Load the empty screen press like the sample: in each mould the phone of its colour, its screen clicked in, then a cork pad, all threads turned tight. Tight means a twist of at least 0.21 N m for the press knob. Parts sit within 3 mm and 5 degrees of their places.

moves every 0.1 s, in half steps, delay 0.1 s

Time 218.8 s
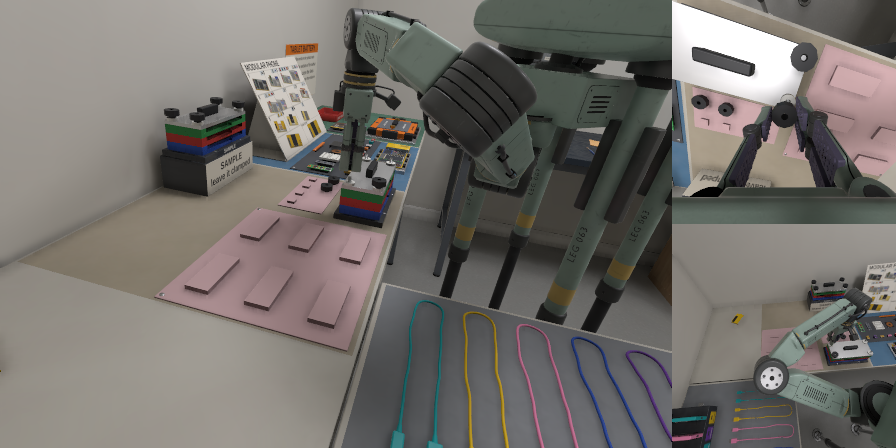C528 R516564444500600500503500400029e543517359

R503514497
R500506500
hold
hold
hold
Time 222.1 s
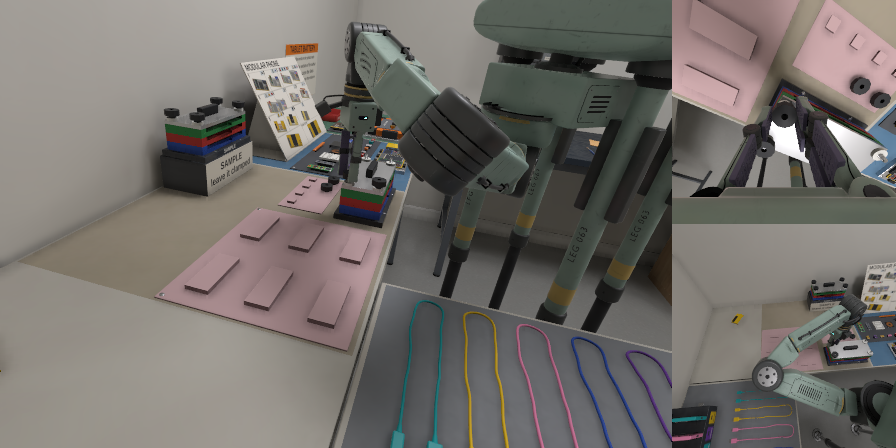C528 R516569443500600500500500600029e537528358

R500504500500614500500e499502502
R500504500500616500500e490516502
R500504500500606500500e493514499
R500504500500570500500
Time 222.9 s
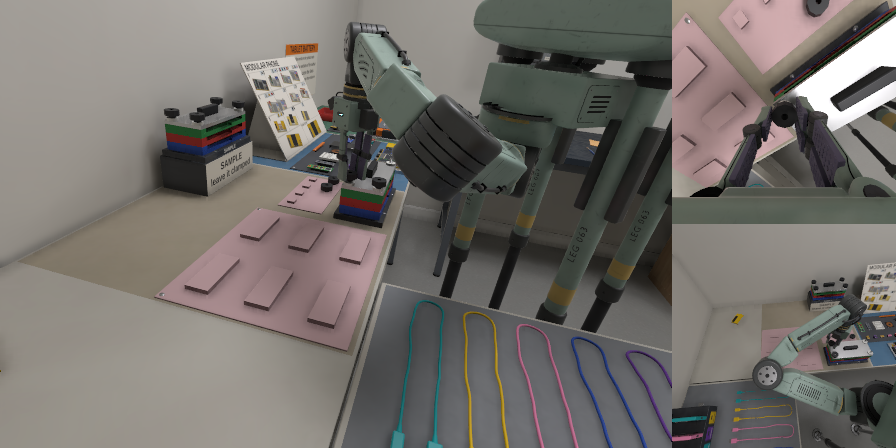C528 R515569443500600500580500560029e536530358

R502502501500456500509e520468498
R502500501500414500500
R500498500500394500500e540436500
R500498500500390500500e526458501
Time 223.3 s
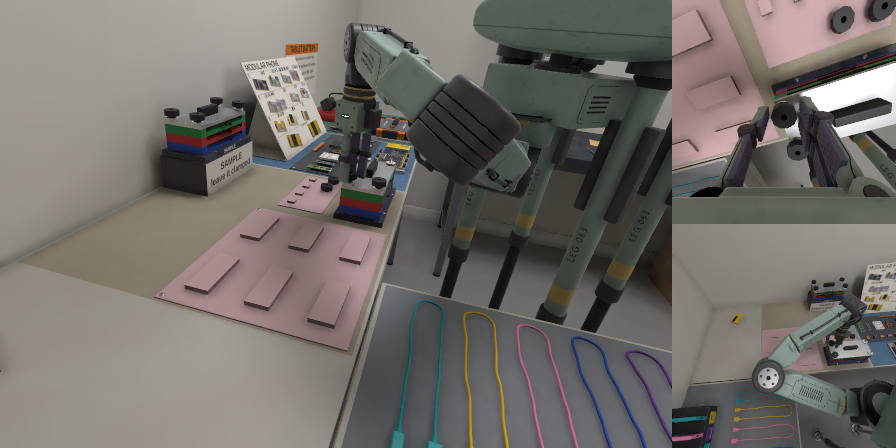C528 R516569444500600500540500592038e541521358

R500498500500388500500e509486502
R500500500500390500500e502500501
R500498500500386500500e502498501
R500498500500388500500e497502500
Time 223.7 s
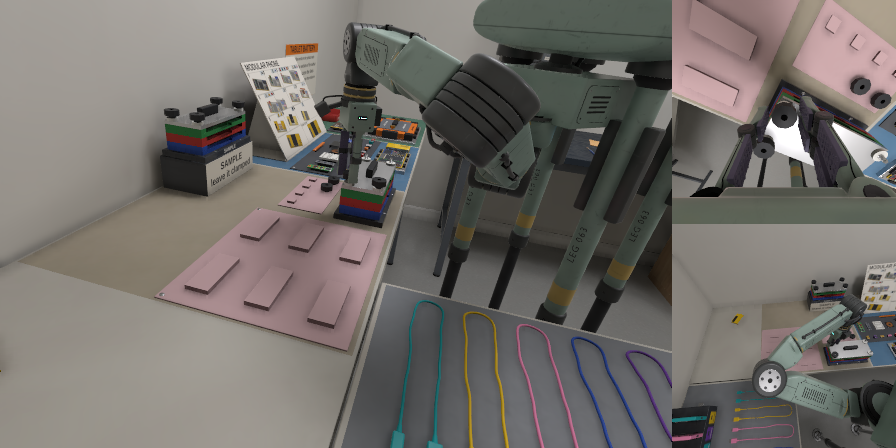C528 R516569444500600500461500592038e543519358

R500498500500388500500e504492501
R500500500500388500500e506490502
R500500500500386500500e502498501
R500500500500390500500e497504500
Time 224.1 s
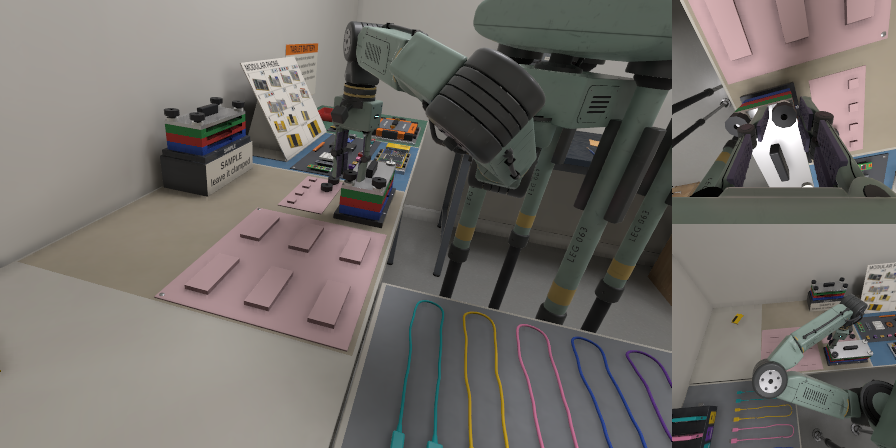C528 R516569444500600500406500534038e543518358

R499500502500390500500e499500502
R500500500500386500500e500500500
R500500500500386500500e497502500
R500500500500390500500e497504500
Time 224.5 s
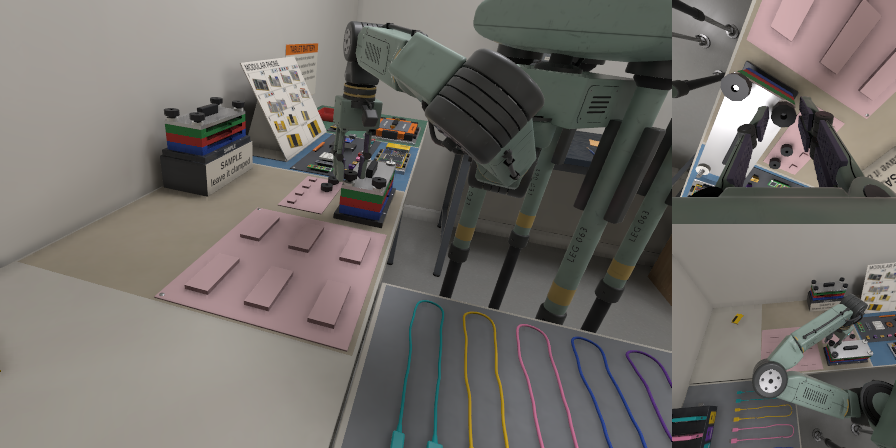C528 R515569444500600500410500455038e543518358

R500500500500388500500e500500500
R500500500500388500500e502498501
R500500500500390500500e497502500
R500500500500388500500e497504500
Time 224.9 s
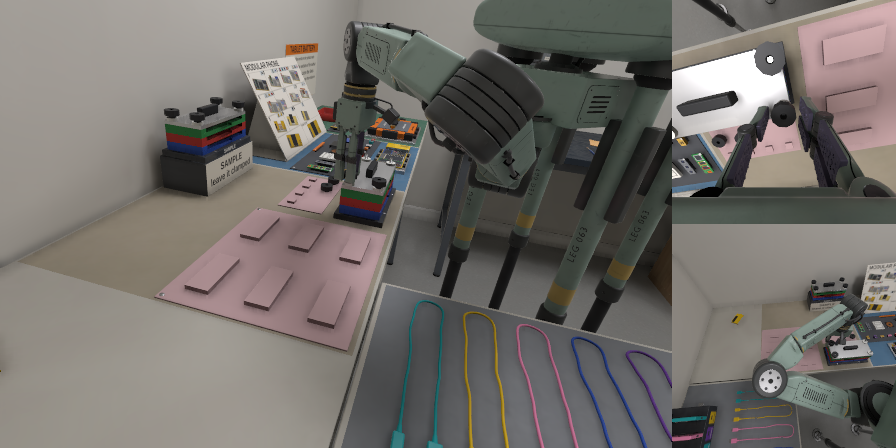C528 R516569444500600500472500404038e543518358

R500500500500390500500e500500500
R500500500500386500500e503498500
R500500500500386500500e498502499
R500500500500386500500e496506499
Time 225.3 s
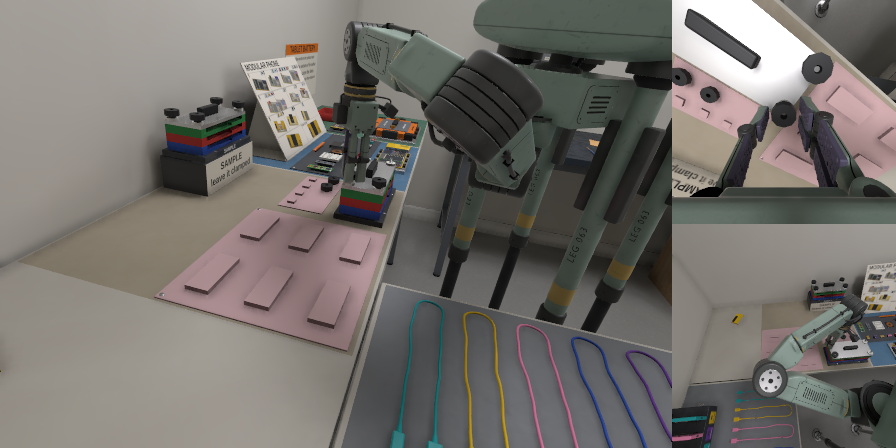C528 R516569444500600500551500414038e543518358

R500500500500390500500e506492500
R500500500500390500500e507490501
R500500500500390500500e516478503
R500500500500398500488
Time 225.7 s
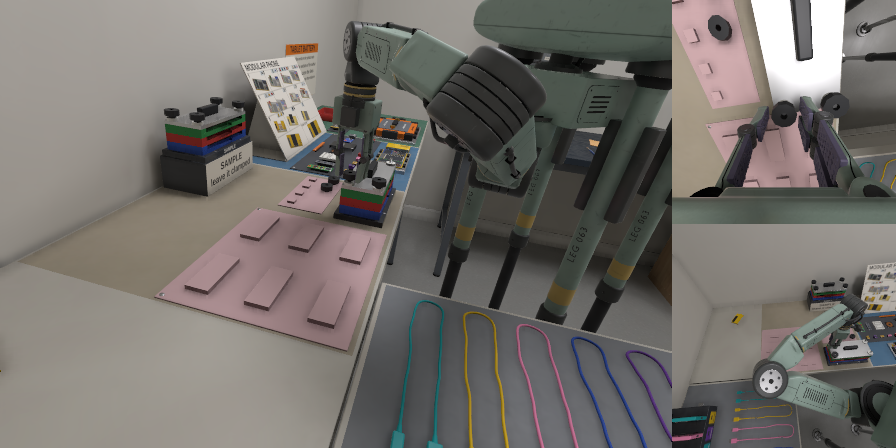C528 R516569444500600500597500477038e544516358

R500500500500446500500
R500500500500504500500
R500500500502560501500
R502500501500592500500
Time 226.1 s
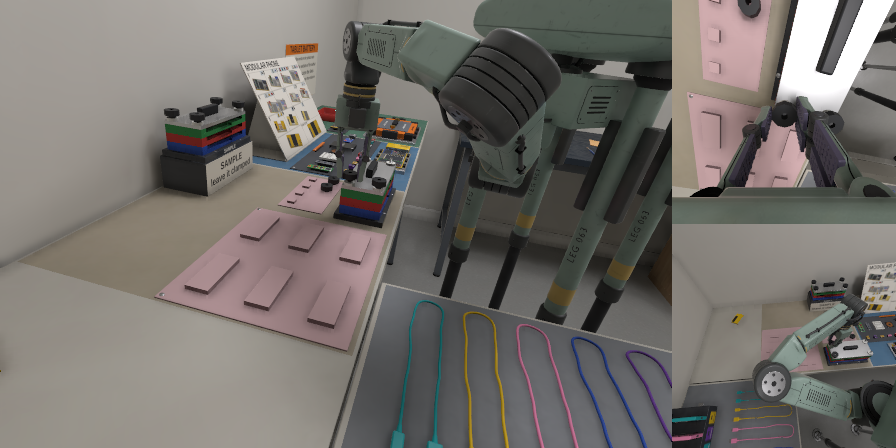C528 R515569444500600500598500482030e545516358

R502500501500606500500
R500500500500612500496
R500500500500610500500e479534500
R500502500500610500500e497504500
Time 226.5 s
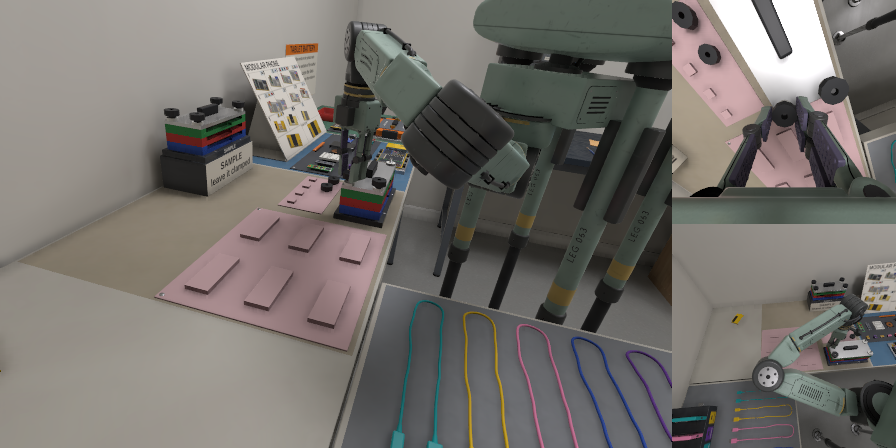C528 R515569444500600500557500418029e537527358

R500502500500608500500e497504500
R500502500500610500500e497506500
R501502498500608500500e503498500
R501502498500610500500e503498500
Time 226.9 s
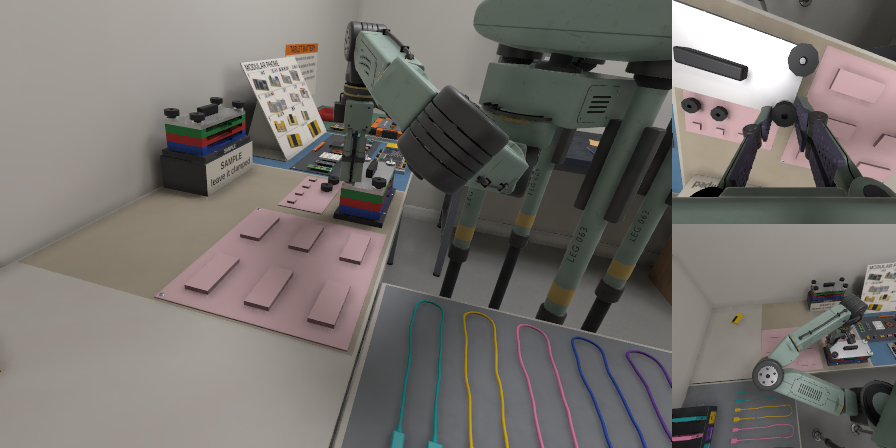C528 R516569444500600500481500402029e537527358

R500500500500608500500e500500500
R498500499500610500500e499502502
R498500499500610500500e497504500
R498500499500608500500e499502502
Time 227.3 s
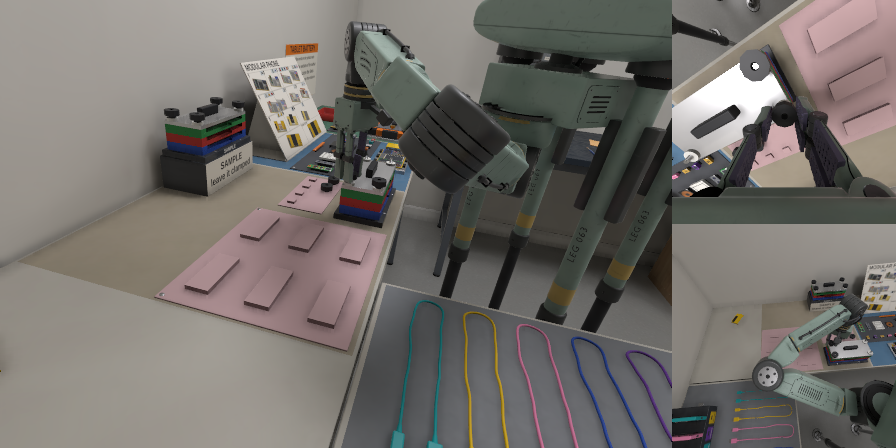C528 R516569444500600500416500445029e537528358

R498500499500608500500e503492503
R498500499500608500500e499502502
R498502499500610500500e497504500
R498502499500610500500e500500500
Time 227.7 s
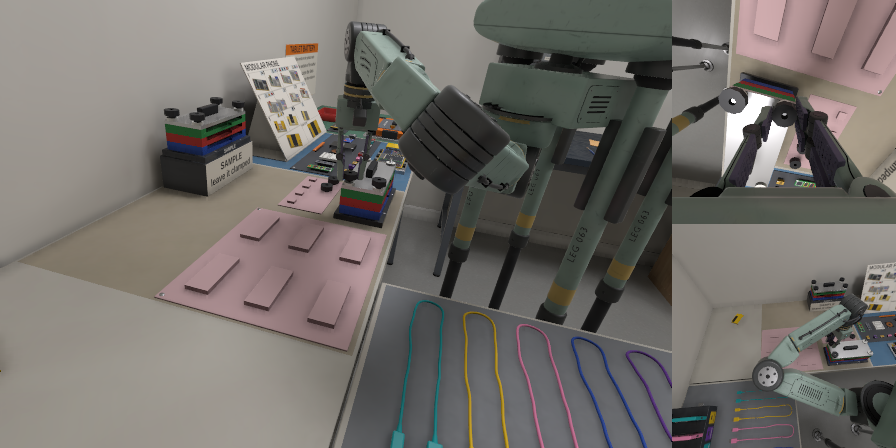C528 R516569444500600500402500522029e537528358

R497502500500608500500e505492497
R497502500500610500500e497504500
R497500500500608500500e497504500
R499500502500610500500e500498500
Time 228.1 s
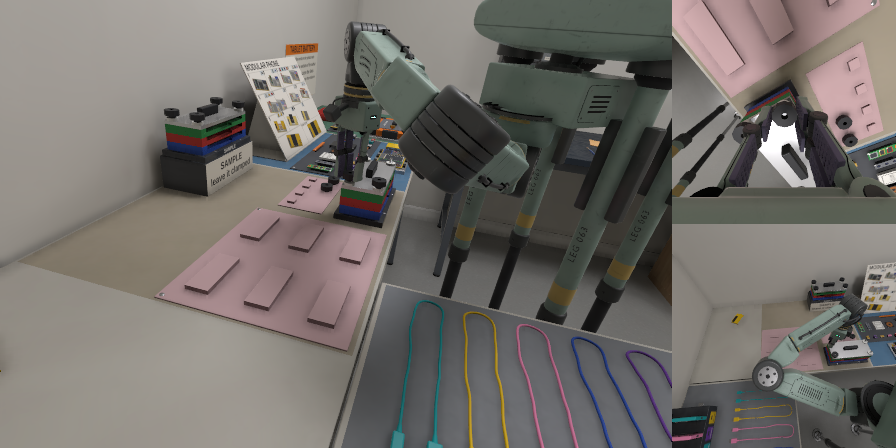C528 R516569444501600500447500585029e537528358

R499500502502608501500e503496500
R499500502502612501500e501500498
R499500502500608500500e498502499
R499500502500610500500e497504500
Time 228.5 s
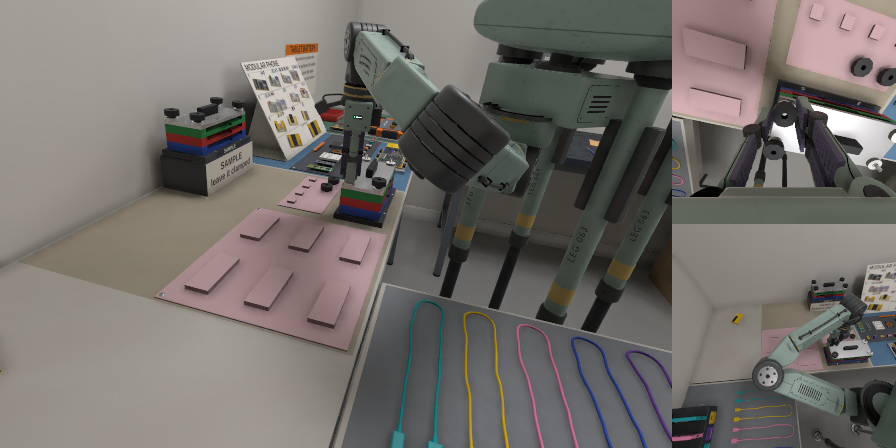C528 R516569443500600500523500597029e537527358

R499502502502610501500e499504502
R499502502502602501500e489522501
R499500502500564500500
R499500502500524500500
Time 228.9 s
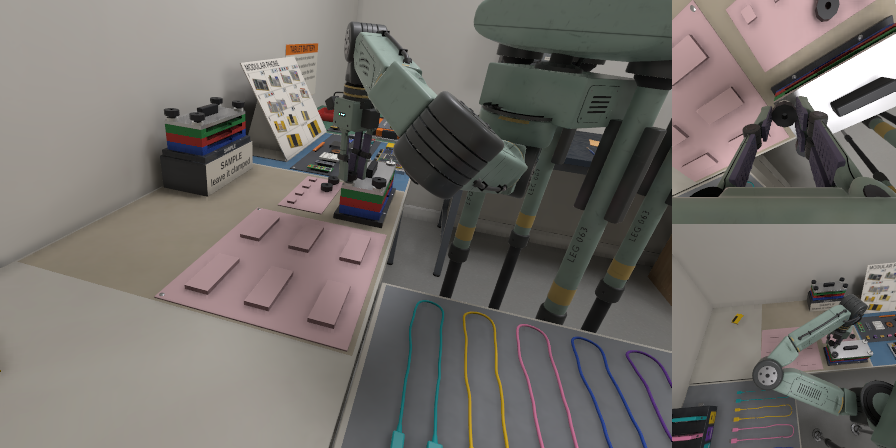C528 R516569443500600500579500562029e535531358

hold
hold
R502500501500454500510e517470499
R502500501502410501508e535446496
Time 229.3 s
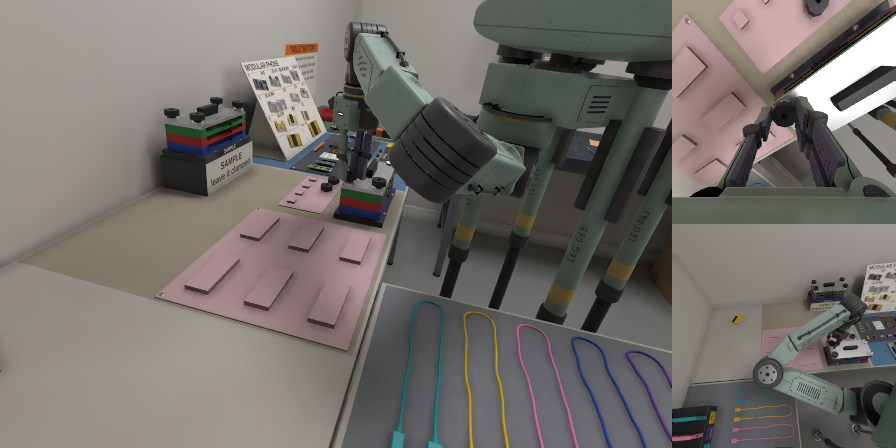C528 R516569443500600499572500569030e536529358

R500500500502390501500e544436498
R500500500500388500500
R500500500500386500500e523466501
R500500500500388500500e504496498
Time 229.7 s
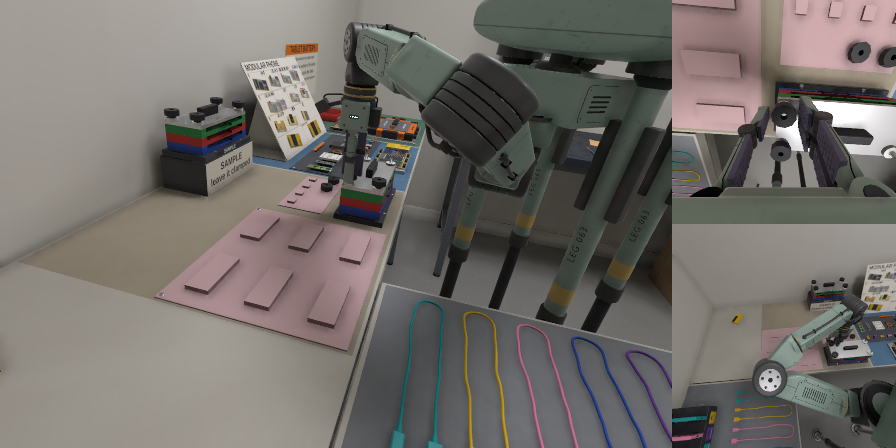C528 R516569444500600499500501600037e543518358

R500500500502388501500e497508497
R500500500500390500500e501500498
R500500500500390500500e503496500
R500500500500390500500e498502499
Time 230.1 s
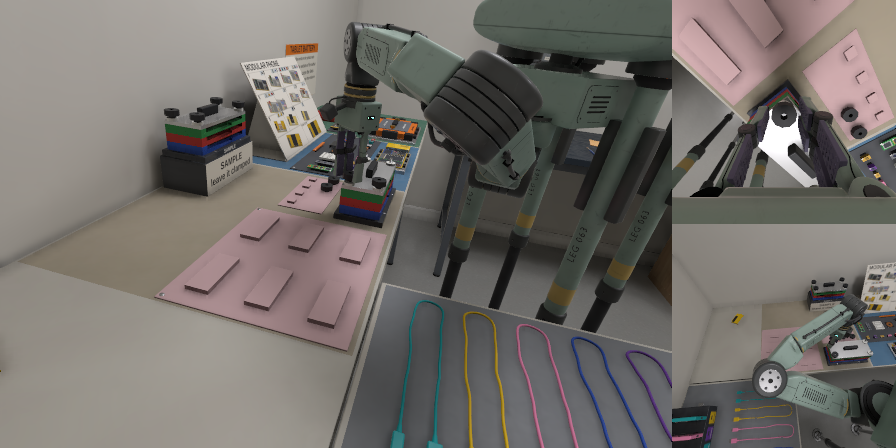C528 R516569444500600500427500568037e543518358

R500500500500390500500e496506499
R500500500500388500500e500500500
R500500500500388500500e503498500
R500500500500386500500e498504499
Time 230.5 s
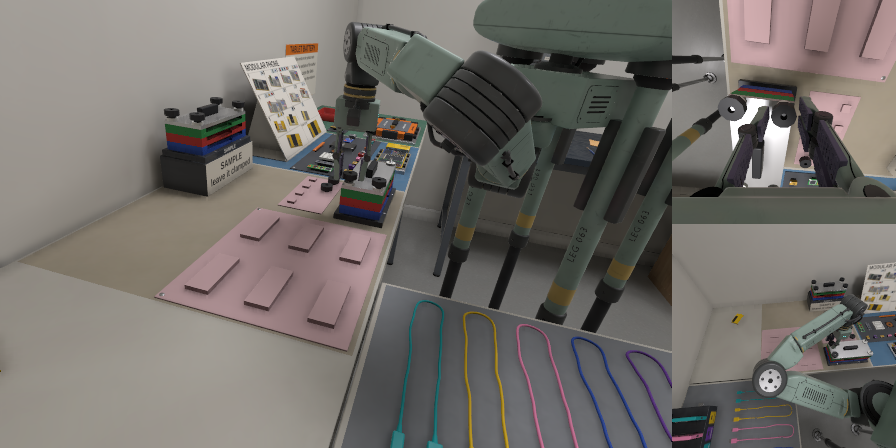C528 R516569444500600500400500495037e543518358

R500500500500386500500e496506499
R499500502500388500500e498500499
R500500500500390500500e502496501
R500500500500388500500e498504499
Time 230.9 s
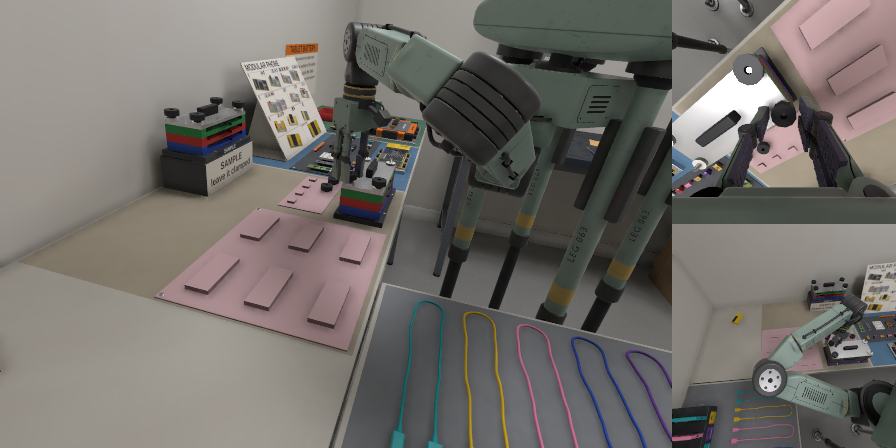C528 R516569444500600500436500423037e543518358

R500500500500390500500e496506499
R500500500500388500500e500500500
R500500500500386500500e503498500
R500500500500386500500e498504499
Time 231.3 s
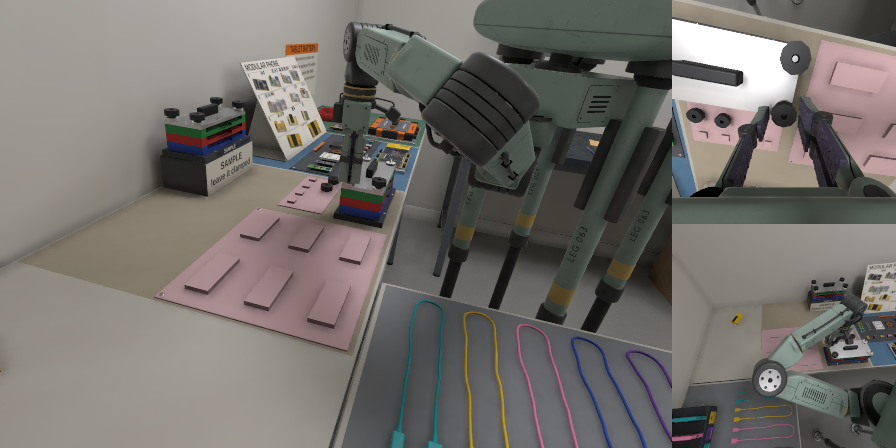C528 R516569444500600500512500401037e543519358

R500500500500390500500e503494500
R500500500500390500500e507490501
R500500500500388500500e503498500
R500500500500388500500e510486501
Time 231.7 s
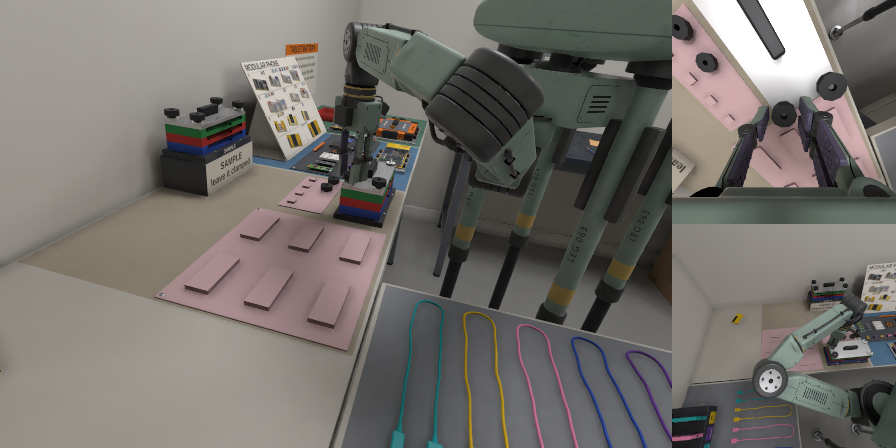C528 R516569444500600500580500440037e543518358

R500500500500388500500e510484501
R500500500500398500489e516478503
R500500500500446500500
R500500500500506500500
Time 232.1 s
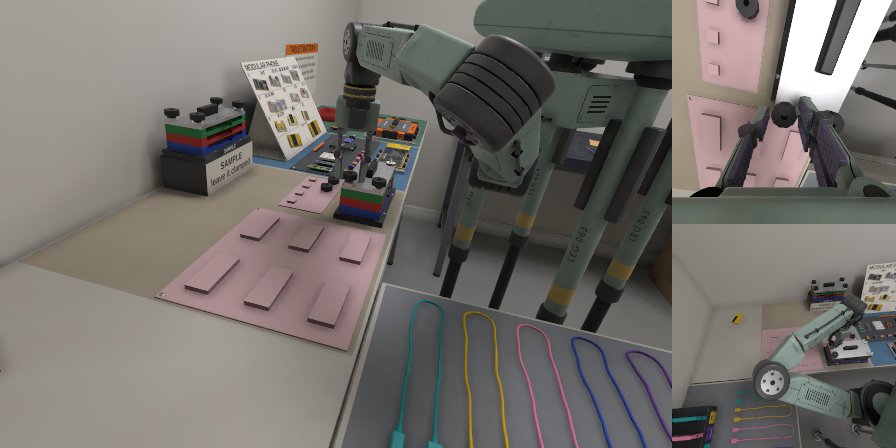C528 R516569444500600500600500501037e546514359

R500500500500560500500
R500500500500592500500
R500500500500606500500
R500502500500608500500e465554501
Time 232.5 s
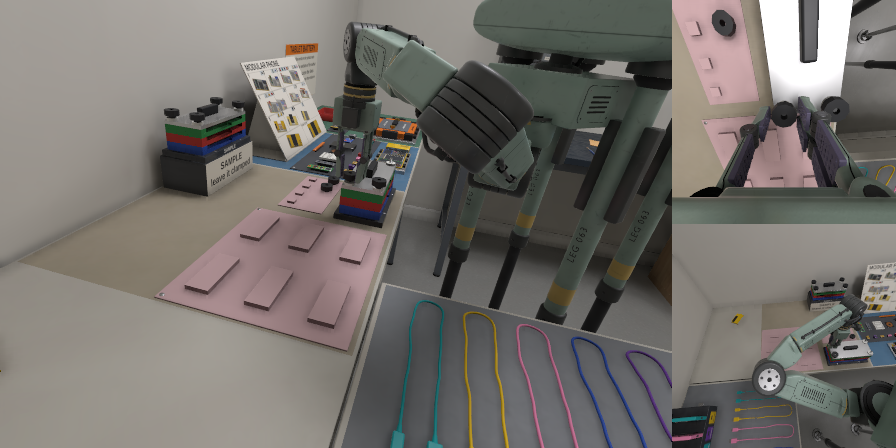C528 R516569444500600500585500447029e539524358

R500502500500610500500e482530500
R500502500500610500500e497504500
R500502500500610500497e504490501
R500502500500608500500e499502502
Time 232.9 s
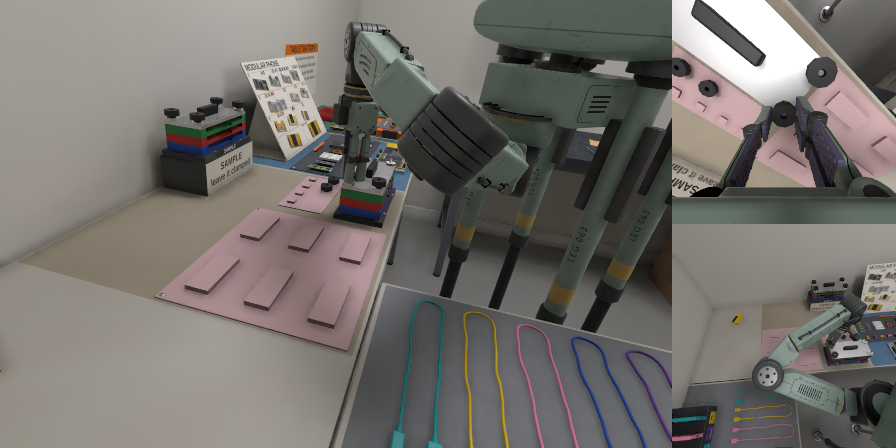C528 R516569444500600500520500402029e537527358

R500502500500608500500e497506500
R500502500500608500500e502496501
R500502500500608500500e503494500
R500502500500610500500e500500500
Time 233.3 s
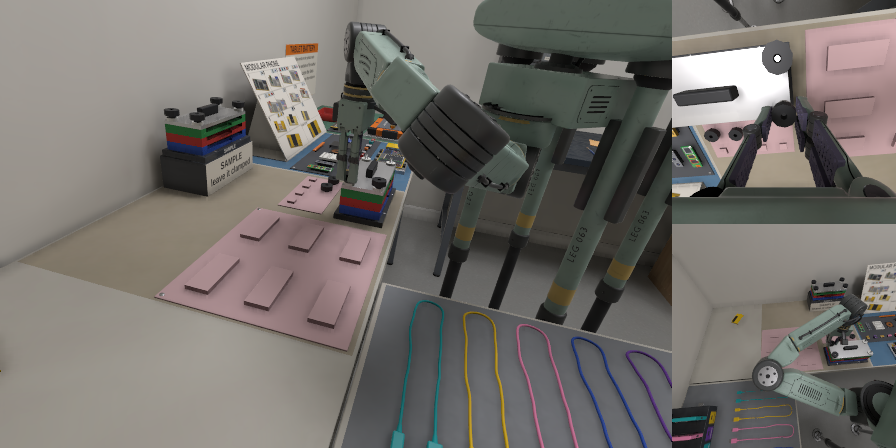C528 R516569444500600500445500417029e537527358

R500502500500610500500e498504499
R500502500500610500500e498504499
R500502500500608500500e500500500
R500502500500610500500e500502500
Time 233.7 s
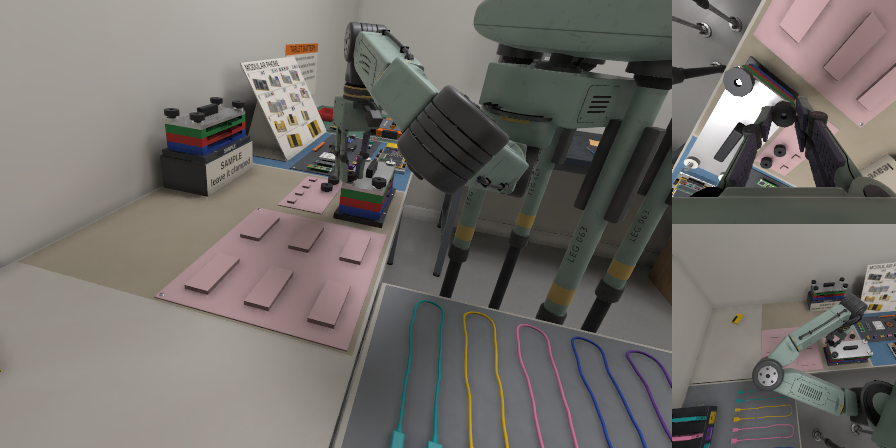C528 R516569444500600500402500481029e537528358

R500502500500612500500e498504499
R500502500500608500500e498504499
R500502500500608500500e504494498
R500502500500608500500e500502500
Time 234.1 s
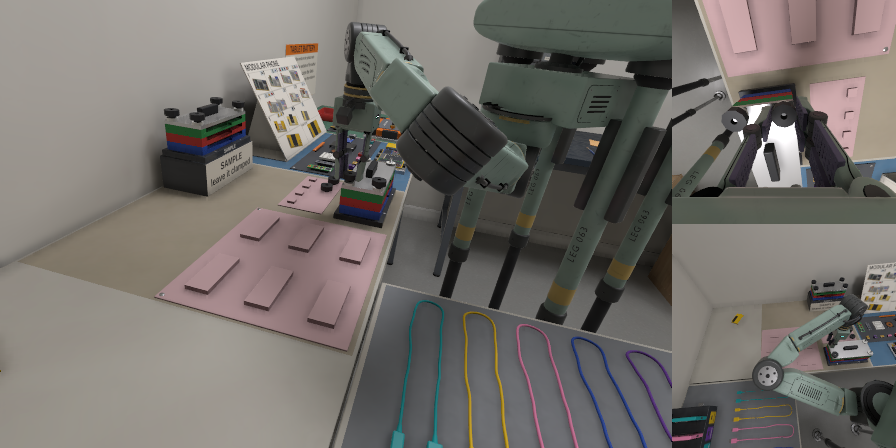C528 R516569444500600500418500557029e537528358

R500502500500610500500e497506500
R500502500500610500500e501500498
R500502500500608500500e506492500
R500502500500610500500e498506499
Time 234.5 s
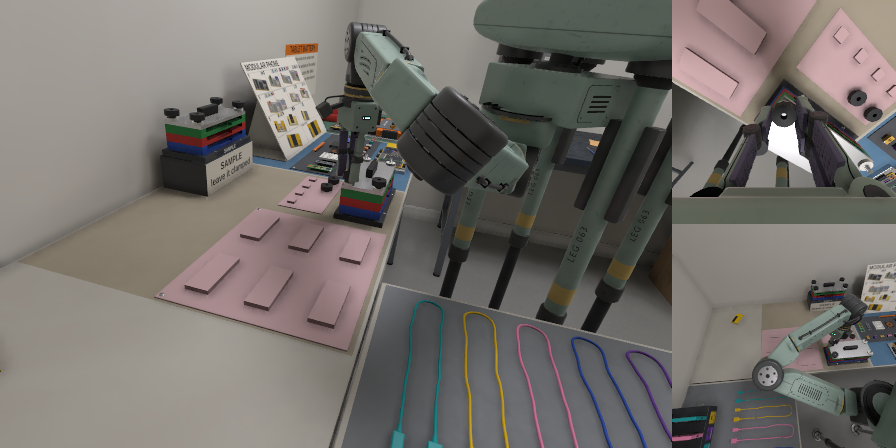C528 R516569444500600500483500599029e537527358

R500502500500610500500e497506500
R500502500500608500500e502496501
R500502500500610500500e497506500
R500502500500602500500e482532503
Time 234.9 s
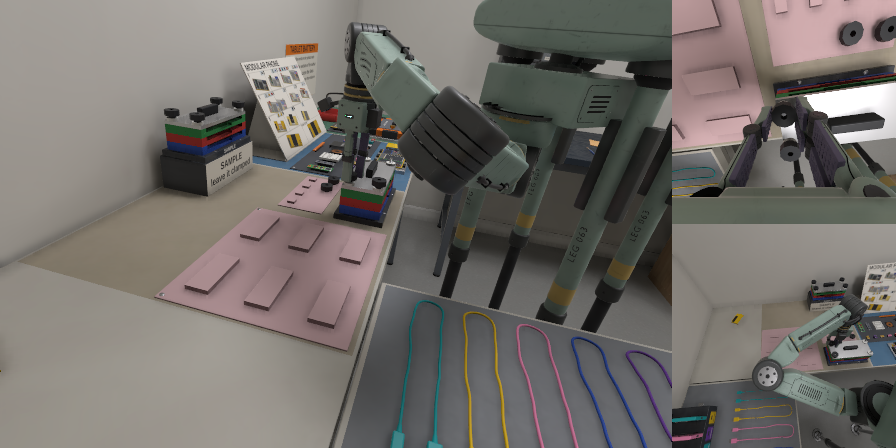C528 R516569444500600500560500580029e537528358

R500502500500564500500
R500502500500524500500
hold
hold
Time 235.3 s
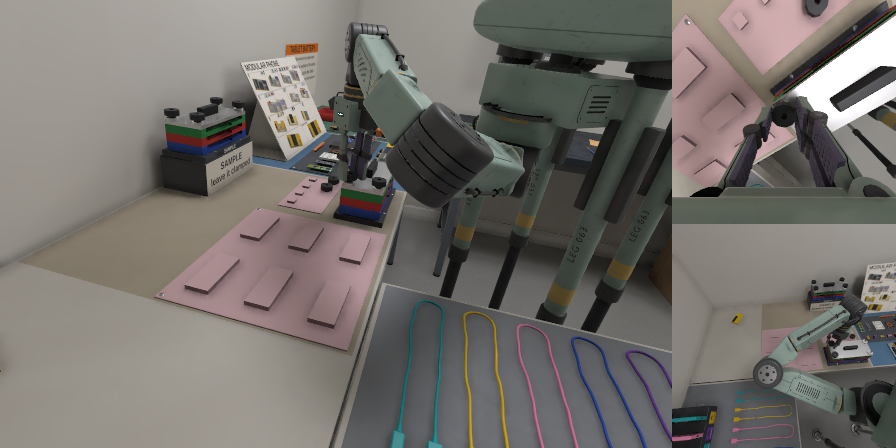C528 R516569444500600500580500560029e534533358

R500502500500454500509e517470499
R500502500500410500500
R500500500500388500500e541432498
R500498500500388500500
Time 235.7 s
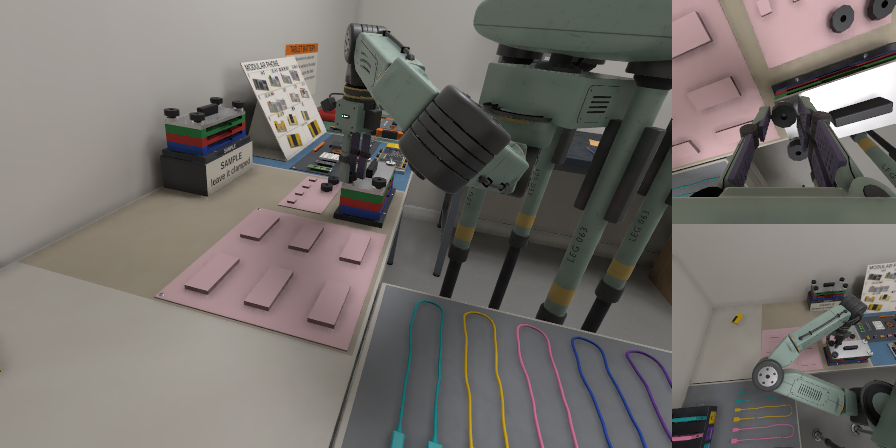C528 R516569444500600500539500592038e539524358

R500500500500388500500e527460499
R500500500500388500500e510486501
R500500500500388500500e503498500
R500500500500390500500e501500498
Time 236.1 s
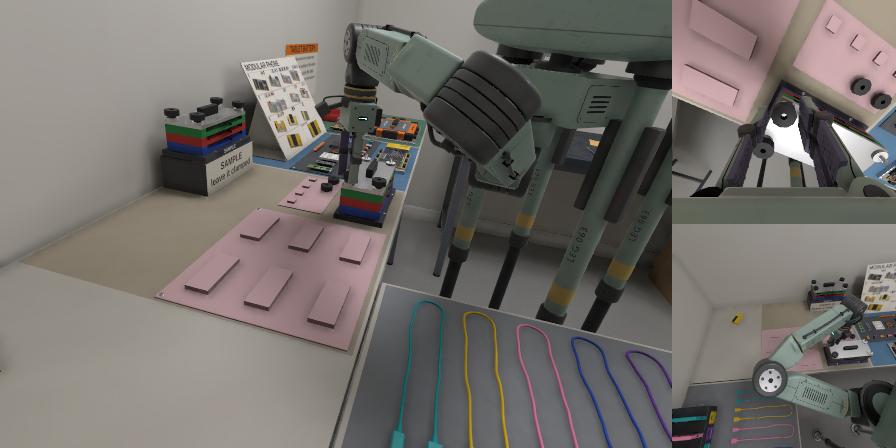C528 R516569444500600500461500592038e543518358

R500500500500388500500e498504499
R500500500500386500500e497506497
R499500502500386500500e498502499
R500500500500390500500e501498498
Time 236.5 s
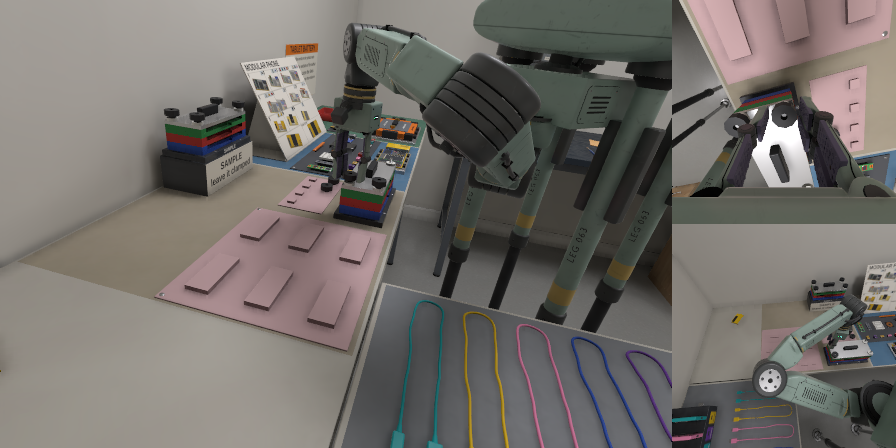C528 R516569444500600500406500534038e542519358

R500500500500388500500e498502499
R500500500500388500500e496506499
R500500500500390500500e500502500
R500500500500388500500e503498500
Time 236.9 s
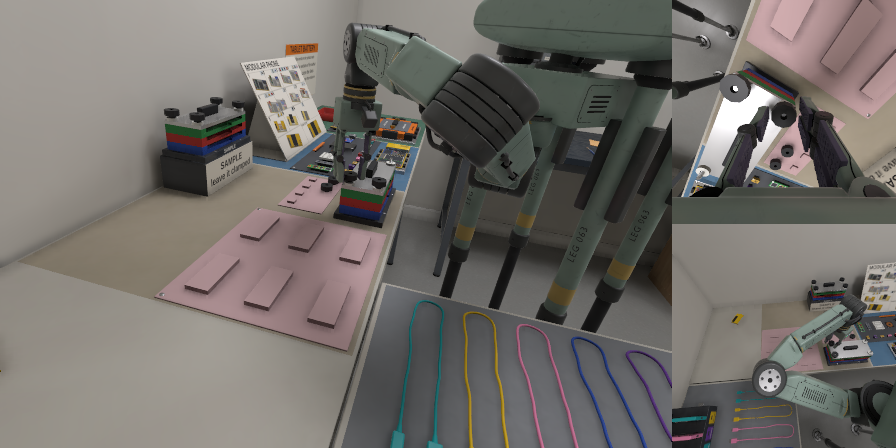C528 R516569444500600500411500455038e542519358

R500500500500388500500e498502499
R500500500500388500500e503494500
R500500500500390500500e506490502
R500500500500390500500e502500501
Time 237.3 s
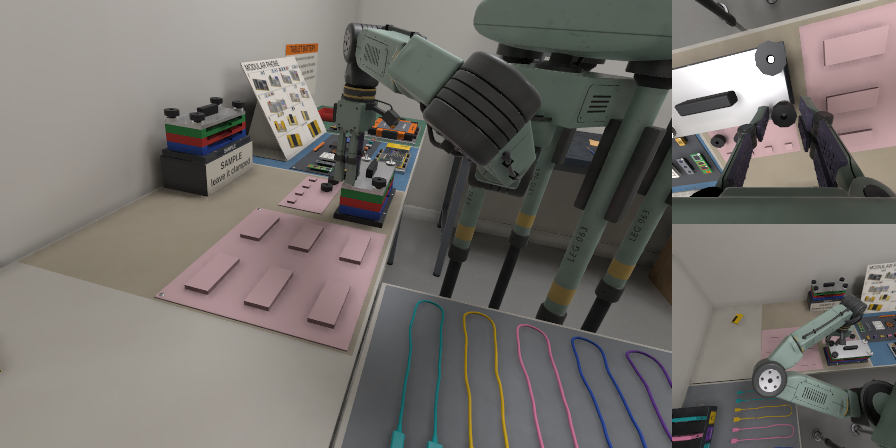C528 R516569444500600500472500404038e543518358

R500500500500390500500e497506500
R500500500500386500500e500500500
R500500500500388500500e500498500
R500500500500390500500e498502499
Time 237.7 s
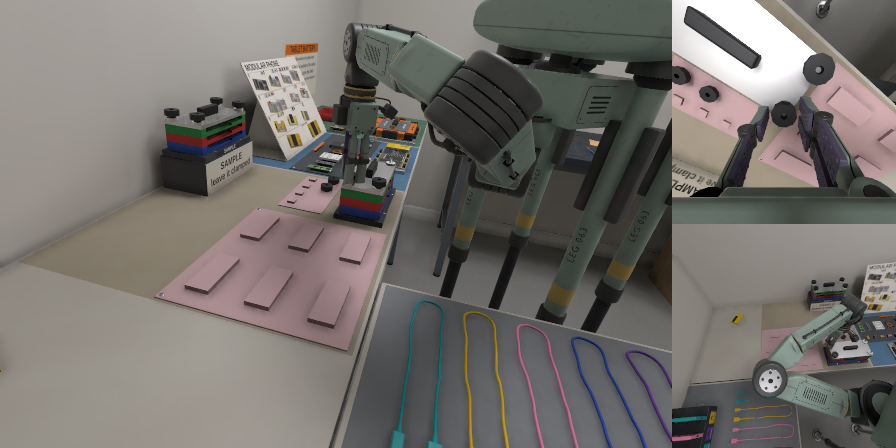C528 R516569444500600500550500413038e543518358

R500500500500388500500e496506499
R500500500500388500500e506492500
R500500500500388500500
R500500500500398500488e529458506
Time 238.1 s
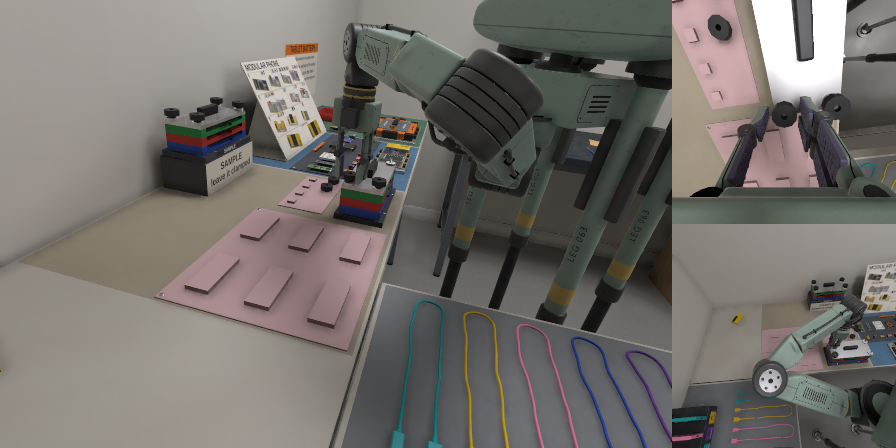C528 R516569444500600500597500477038e545515358

R500500500500448500500
R500500500500504500500e490516497
R500500500500560500500e472542492
R500500500500594500500
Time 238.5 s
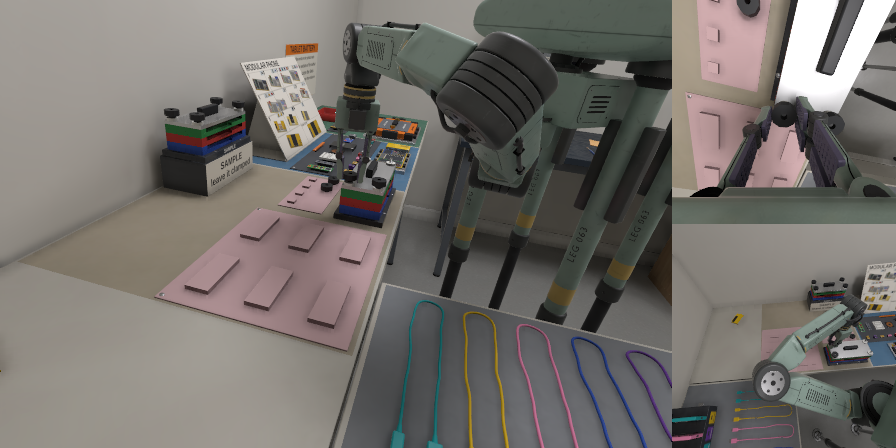C528 R516569444500600500598500482029e544517358

R500500500500606500500
R500500500500610500500e463558500
R500500500500610500500e480534499
R500500500500610500500e493514499
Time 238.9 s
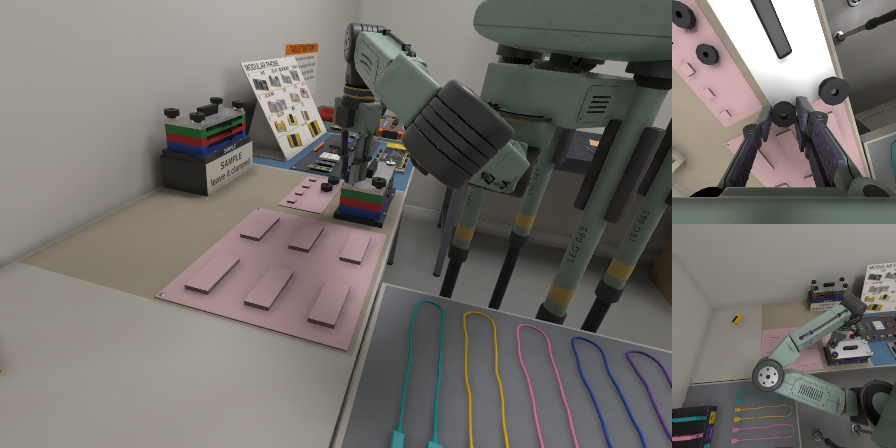C528 R516569444500600500557500418029e537527358

R500500500501608498500e498506499
R500500500501608498500e500502500
R500500500500612500500e500500500
R500500500500610500500e499500502
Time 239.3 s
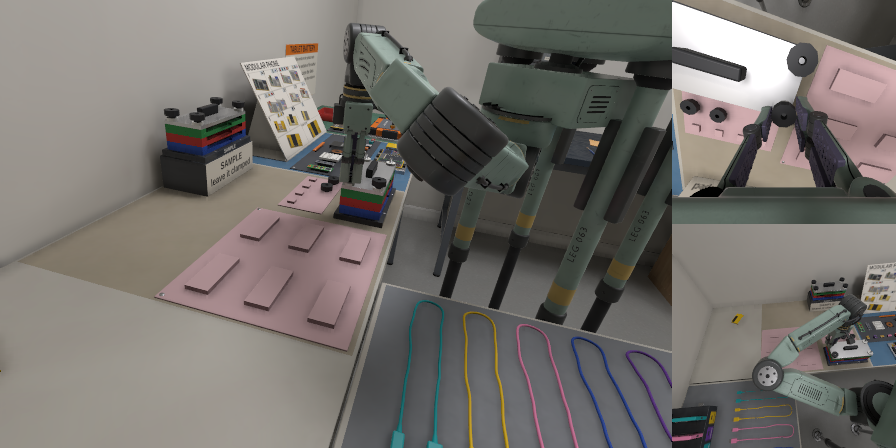C528 R516569444500600500482500402029e537528358

R500500500500612500500e500500500
R500500500500608500500e504494498
R500500500500608500500e499500502
R500500500500606500500e497504500
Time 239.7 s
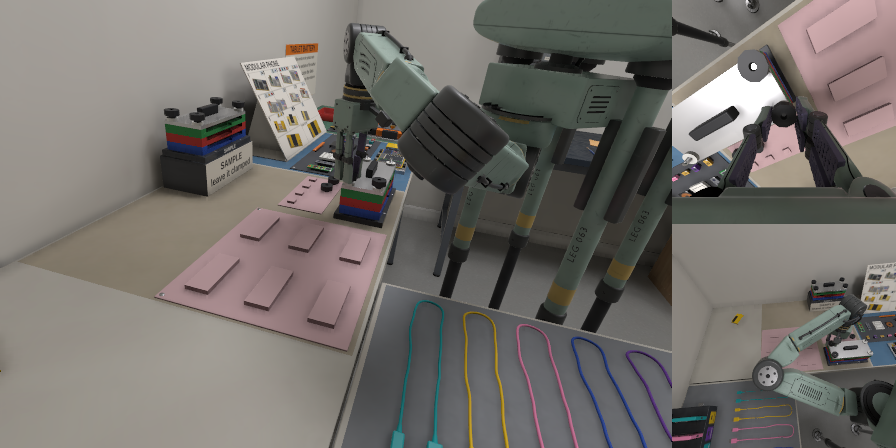C528 R516569444500600500417500445029e537528358

R500500500500610500500e503498497
R500500500500608500500e507490498
R500500500500610500500e498504499
R500500500500608500500e498504499
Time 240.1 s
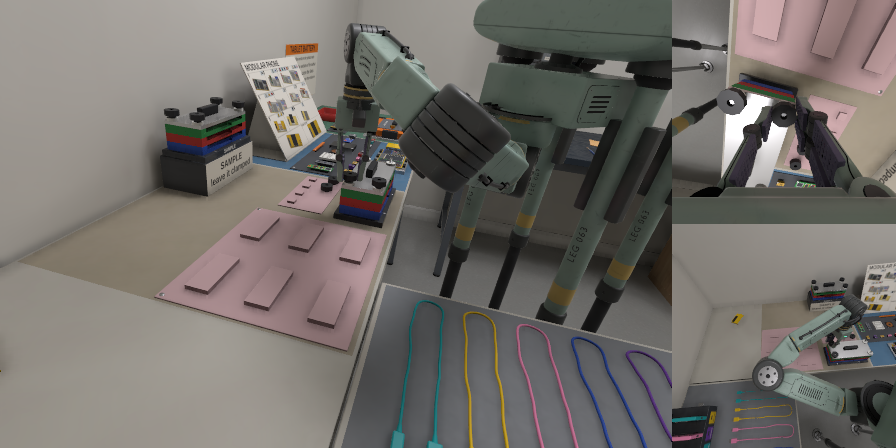C528 R516569444500600500402500520029e537528358

R500500500500612500500e501500498
R500500500500610500500e498504499
R500500500500608500500e498504499
R500500500500610500500e502496501
